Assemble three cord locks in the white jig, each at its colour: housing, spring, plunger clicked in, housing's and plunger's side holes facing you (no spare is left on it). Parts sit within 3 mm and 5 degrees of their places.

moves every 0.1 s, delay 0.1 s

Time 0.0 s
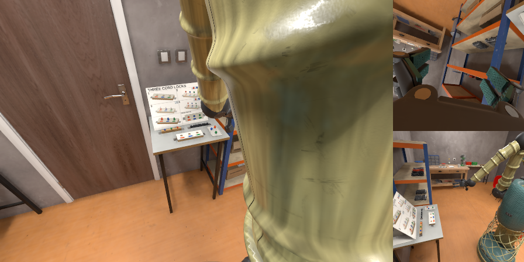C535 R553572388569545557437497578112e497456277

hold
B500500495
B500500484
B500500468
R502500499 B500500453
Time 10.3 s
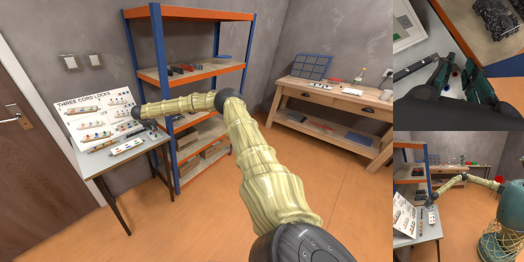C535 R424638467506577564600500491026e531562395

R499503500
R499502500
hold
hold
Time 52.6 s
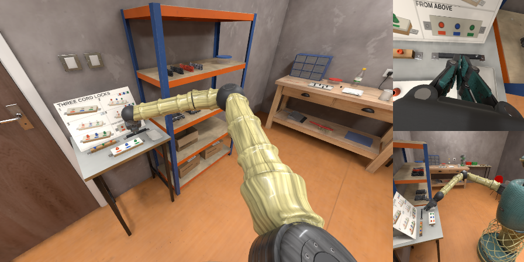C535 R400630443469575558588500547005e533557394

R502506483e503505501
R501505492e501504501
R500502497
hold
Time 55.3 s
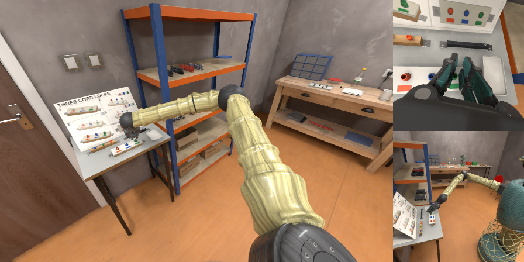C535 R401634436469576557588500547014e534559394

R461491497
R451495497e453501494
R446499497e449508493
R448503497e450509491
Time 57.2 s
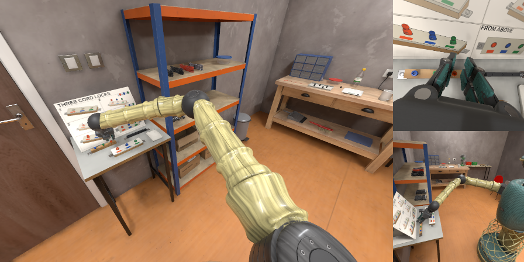C535 R364635434469576557588500548022e498563388

R498507501
R498507501
R498505500
R499503500
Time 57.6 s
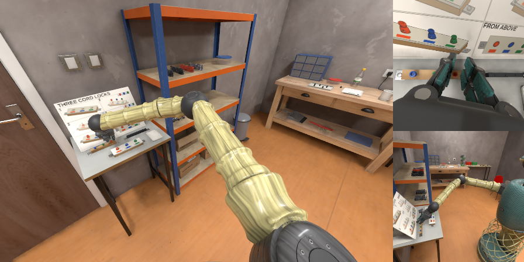C535 R364637434469576557588500548022e497564388

R500502500
hold
R500500499500500500486
hold
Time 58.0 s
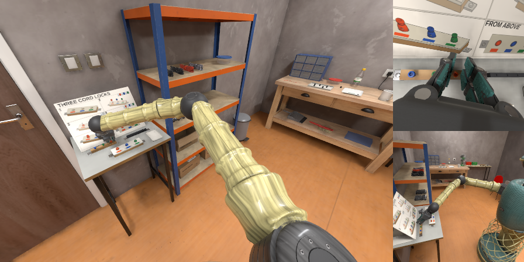C535 R364638435469576557588500548022e496564388

hold
hold
hold
hold
R500494500501500500490
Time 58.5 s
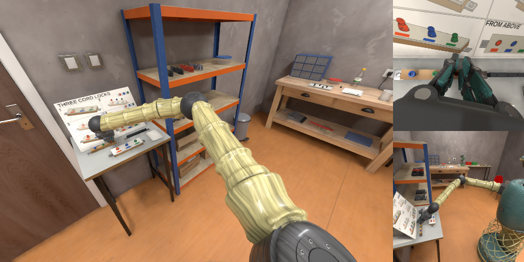C535 R363638434469576557588500548012e496564388

R500489500
R502486498500496500500e510495502
R505486494500491500500e519496505
R511487488500486501500
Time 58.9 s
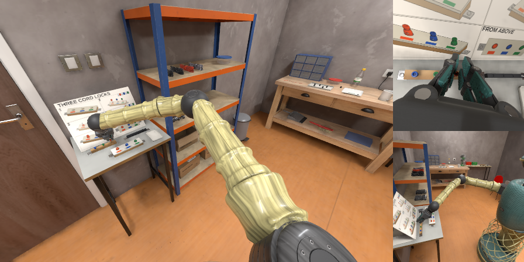C535 R364634434468576557586499550011e498562388

R515488481499483501500
R519491478499481500500
R520495478500481500500e540498508
R521498478499481500500e539502507
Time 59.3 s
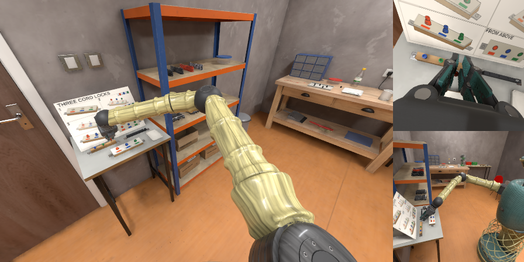C535 R370629427455576547572500569011e512558392

R521500479499482500500
R518502483499484500500
R513504486500487500500
R508505492500492500500
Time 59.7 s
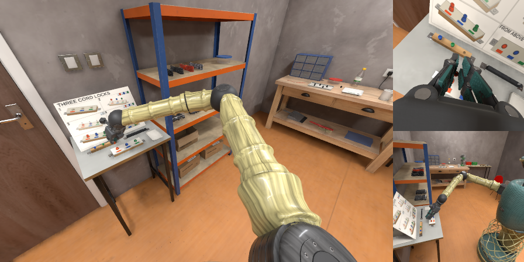C535 R379629418444576534552500586011e527558394

R504505496499496500500
hold
hold
hold
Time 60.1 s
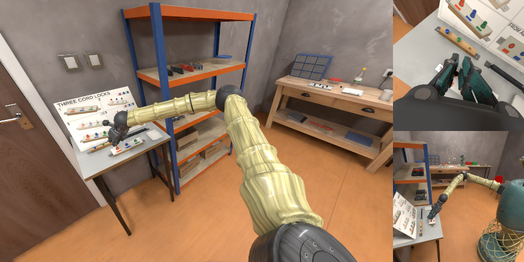C535 R381631416442576529545500589011e531559394

R499500499
hold
hold
R499499499
hold
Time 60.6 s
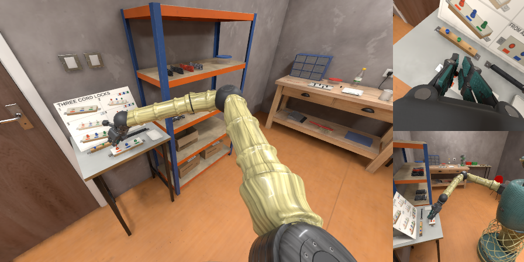C535 R381631415442576529545500589011e531559394

hold
hold
R500502500501496501500
R501503500502492501500
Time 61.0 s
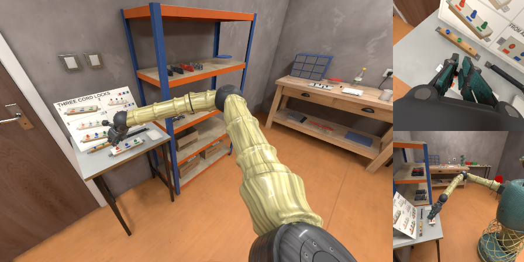C535 R381631415441576529544500590011e531559394

R501504500501493502500
R500504500501496501500
R499504499
R500503499
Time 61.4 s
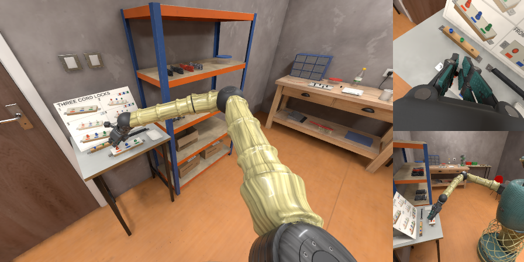C535 R381633415438574525536499593011e533561395

R500502499e502506501
R500501500e502506501
R500501500e501501500
hold
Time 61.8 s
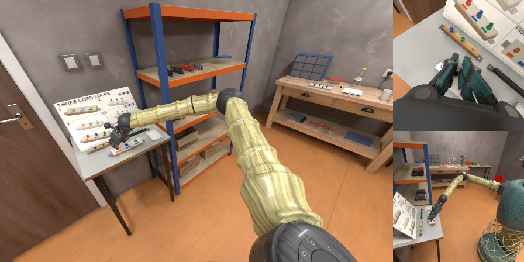C535 R381634415438574525536499593011e533563395

hold
hold
hold
R500502500
hold
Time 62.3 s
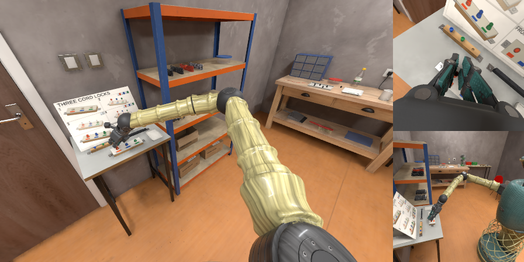C535 R381633415438574525536499593011e533562395

R500502500
hold
hold
R499500499500500500510
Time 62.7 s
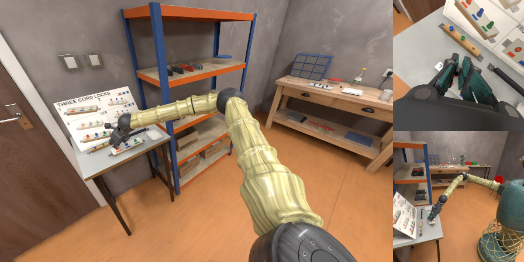C535 R381634415438574525536499593011e533562395

R499500499500500500508
hold
hold
hold
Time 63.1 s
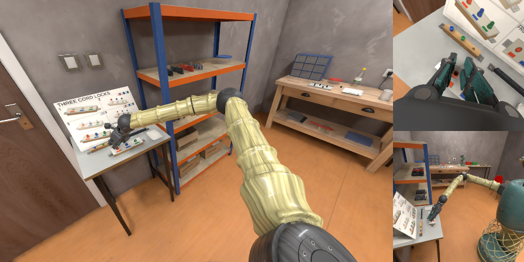C535 R381634415438574525536499593019e532562395

hold
R500495500
R500492501499500500500
R500493502
R501496502
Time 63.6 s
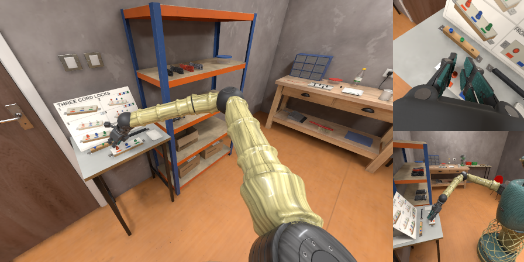C535 R381632416438574525536500593019e533561395

hold
R500499500
R500500500500500501481
hold
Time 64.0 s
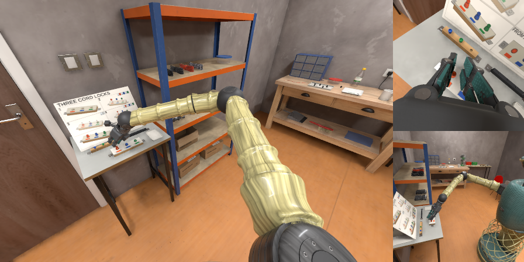C535 R381632416438574524536500593019e533561395

hold
hold
hold
R499501499
R500503499
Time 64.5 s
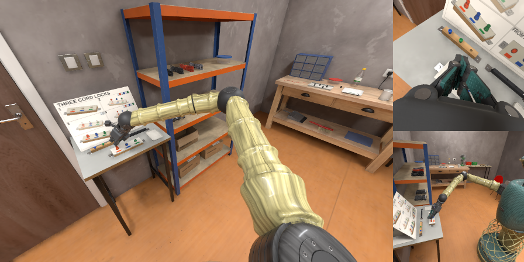C535 R381632416437574524536500593000e534561395

R500505500
R499507500
R498507500
R499508500
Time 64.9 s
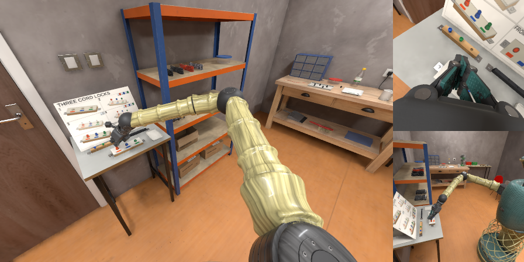C535 R381633417437574524536500593000e533562395

R499509500
R498507499
R498503498
R499500498
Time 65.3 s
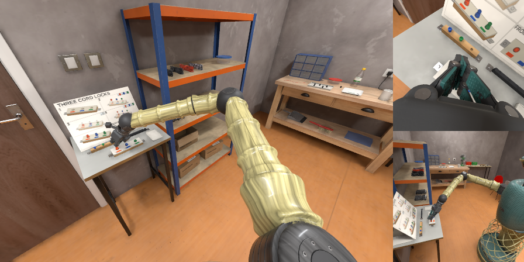C535 R381634417437574525536500593000e532562395

R499497499e501500500
R500494500e501499500
R501493500e502498500
R501494500e501498500
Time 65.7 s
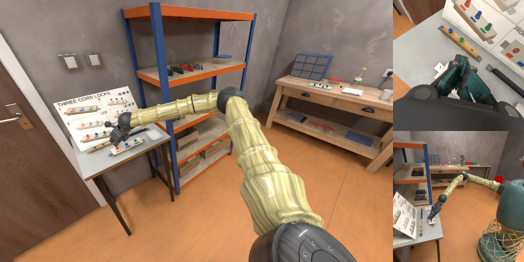C535 R381632416437574524536500593000e533561395

hold
hold
hold
hold
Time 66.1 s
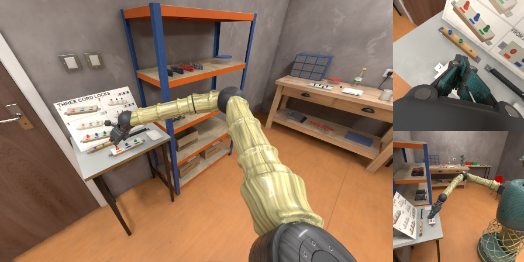C535 R381631416437574524536500593000e534561395

R499502499
R499506499
R499509499
R498509499
R498508499
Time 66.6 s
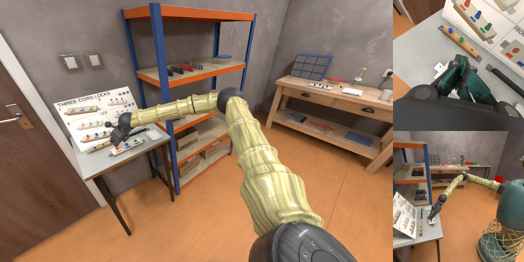C535 R381634416437574524536500593000e533562395

R498511500
R497511499
R497509499
R498505499
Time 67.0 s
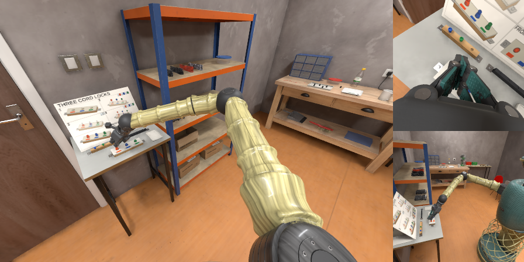C535 R380634417437574525536500593000e532562395

R499501498e501502500
R499497498e501500500
R499493499e501499500
R499492499
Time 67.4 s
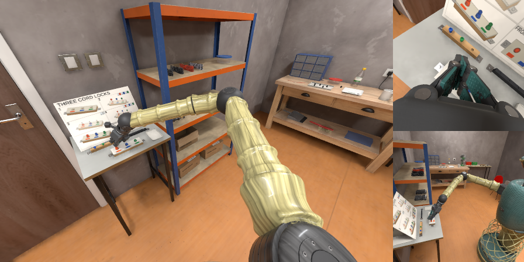C535 R381633416437574524536500593000e533562395

R501495500
hold
hold
hold
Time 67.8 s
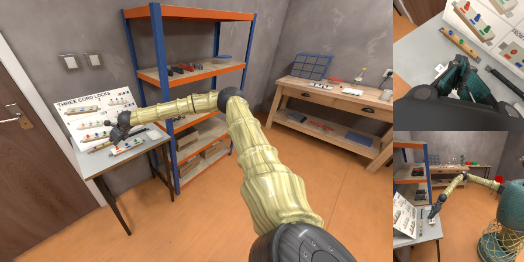C535 R381631416437574524536500593000e533561395

hold
R500499500
R500497500
R497495500500504500500
R493494500500508499500
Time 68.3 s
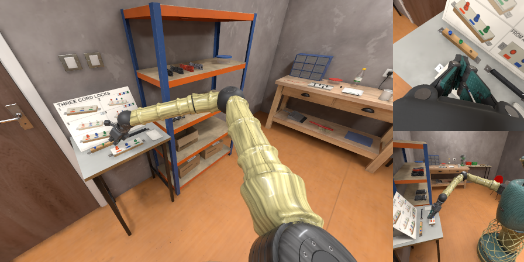C535 R381630416437574525537500593000e533561395

R487494500500513499500
R483494500500516500500e473495497
R482496501500517500500e471500497
R481498501500518499522
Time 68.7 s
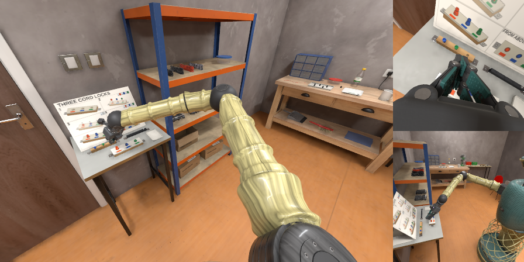C535 R375628417444574536555501584000e526558394

R480499501500518499500
R480499500501518499500
R481499500501518500500e462499491
R481500501500518500500e462501490
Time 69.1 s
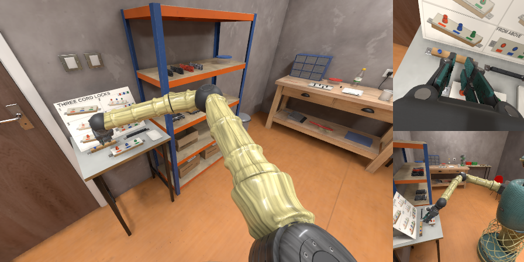C535 R366628418458575551577500563022e506557390

R481502501500518499500e462504489
R480502500500518499500
R480503499500518500500
R482503501500518500500
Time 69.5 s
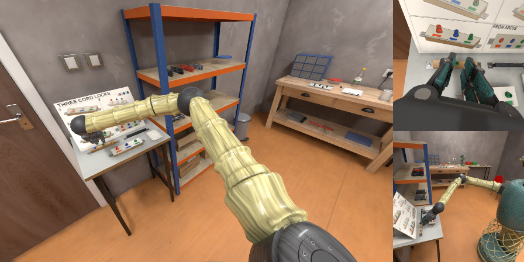C535 R358629418471575559590500543022e494559386

R483505501500518499500
R483506500500518499500e460511481
R485508499500516500500
R488509500500514500500
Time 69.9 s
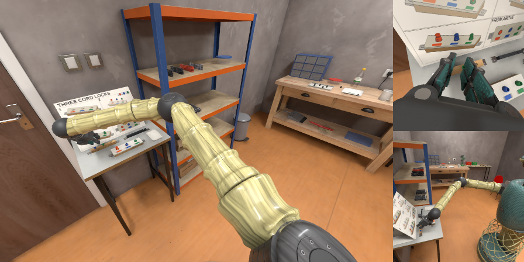C535 R351631419489576564598500517022e476561379

R493507500501510500500
R497505499501506500500
R499503499500504500500
R499502499
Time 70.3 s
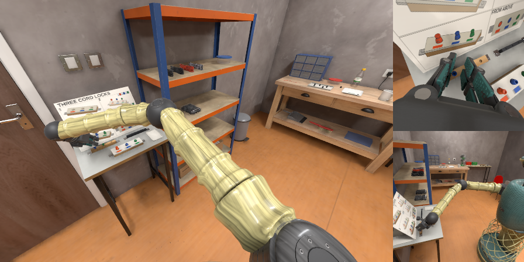C535 R348634419497576565600500504022e467565373

R499502499
hold
R501500501
hold
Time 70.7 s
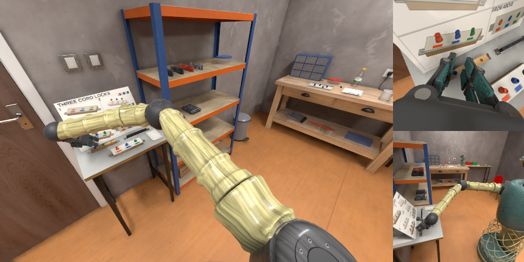C535 R348634419498576565600500503022e466565373

hold
hold
R501503501500505500500
R501507502500510500500
R499508501500509500500e486510492
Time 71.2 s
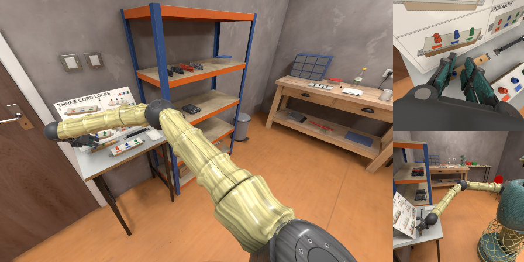C535 R348635419500576565600500500022e465566372

R499506501501506499500e492510494
R501503501501503500500e494504497
R501502500500501500500e497501499
Re499501500
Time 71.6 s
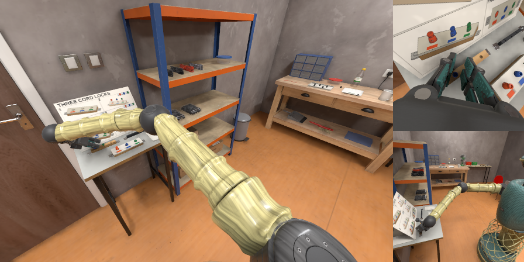C535 R348638420506576565599500490022e461569369

R499500499
R499500499
R499500499500500500486
R501500500
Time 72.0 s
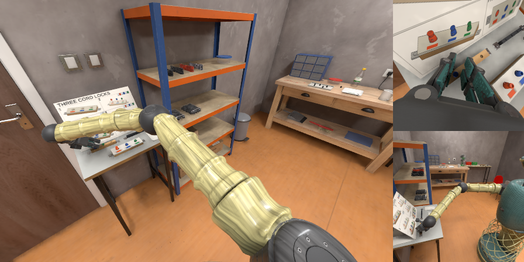C535 R348638420507576565599500490022e460569369

hold
hold
hold
hold
R500494501500500500490
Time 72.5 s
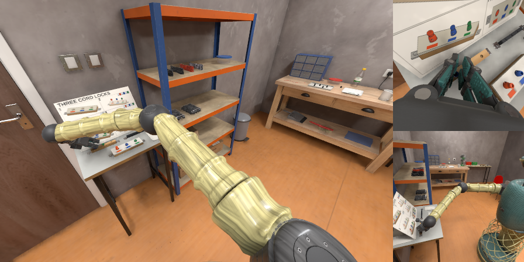C535 R348638420506576565599500490012e461569369

R501489501
R502486500500496500500
R504487500500492500500
R511487502500487500500e528487518
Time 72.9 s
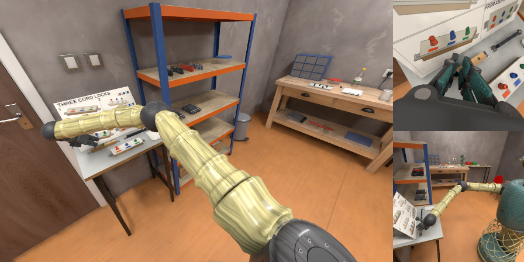C535 R349633420504576565600500494011e462566370

R516488502500483500500e538487523
R520489503500482501500e543487524
R522491503499482500500e547490523
R523494503499482500500
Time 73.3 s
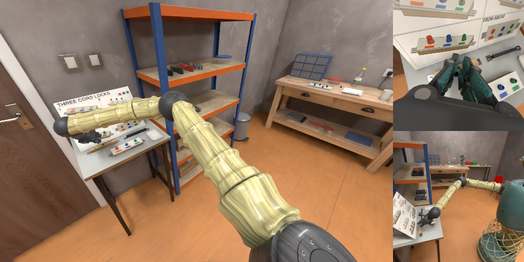C535 R356628421488575565598500519011e477560379

R524495503500482500500
R525496504500481500500
R525497504499481500500e548499516
R524498504499482500500
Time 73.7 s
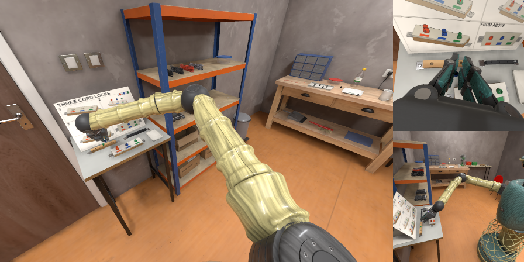C535 R367627422471575559589499545011e497557387

R524499503499482501500
R524499503499481501500
R524500503500481500500
R524502503500481500500e541505506
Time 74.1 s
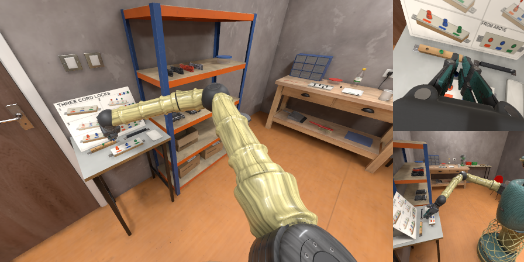C535 R377626423455575548573500568011e517557392

R524503502499481500500e540507505
R523504502499482500500e537509504
R521505503499483500500e533506502
R516507502500486500500e524506501
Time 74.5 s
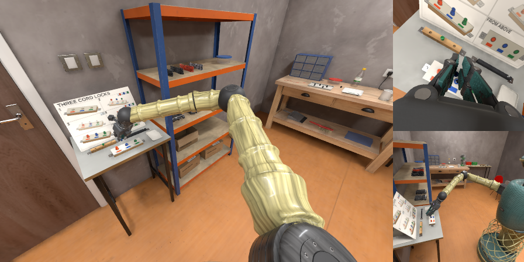C535 R387628424444576534552500585011e534559394

R510505501500490500500
R505504500500495500500
R502503500500497500500
hold
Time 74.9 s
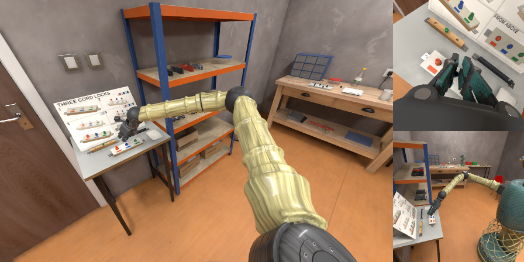C535 R391630425440576527541500591011e542561395

R500500500
hold
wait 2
R499500499
hold
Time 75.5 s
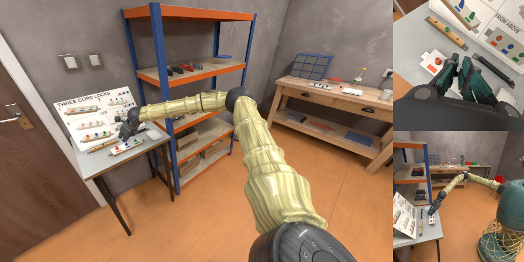C535 R392630425440576526540500592011e542561395

hold
hold
R499502499500498500500
R498505500501496501500
R498507500
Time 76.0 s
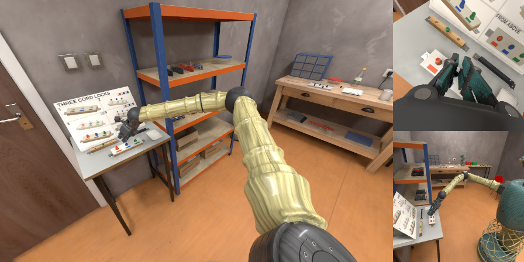C535 R391631425440576526539500592011e542561395

R500506499500498501500
R500504499
R500503500
hold
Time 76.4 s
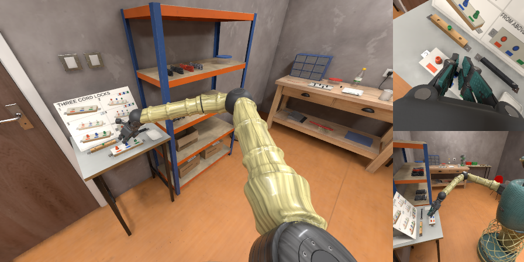C535 R391633425438575524536500593011e542563395

hold
hold
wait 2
R500501499
hold
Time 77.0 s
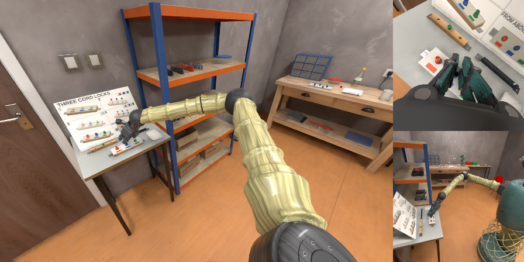C535 R391634425438575524536500593011e542563395

R499502499
hold
hold
R500499500500500500510
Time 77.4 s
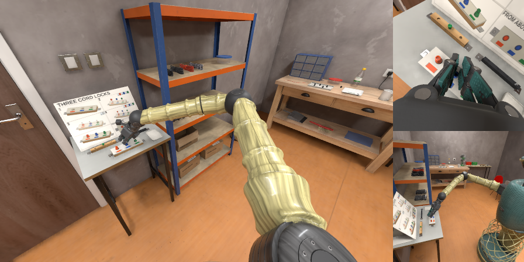C535 R391635424438575524536500593011e542564395

R500499500500500500508
R500500500
hold
hold
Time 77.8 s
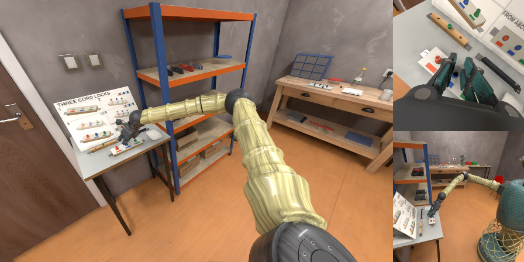C535 R391635425438575524536500593019e542564395

hold
R500495499
R500492499
R500492501
R500496502
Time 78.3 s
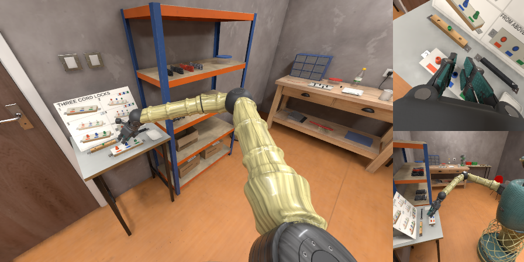C535 R391633425438575524536500593019e542563395

hold
hold
R500499500500500500481
hold
